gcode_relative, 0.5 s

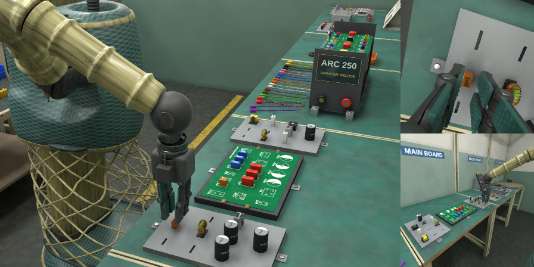R 680 -486 50, 0 0 -100, 99 13 0, 20. Base. Camera 1155 -1192 639, -45 78 -43, 87 50 0

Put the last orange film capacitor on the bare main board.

G91 G1 X-0.6 Y0.0 Z-13.6
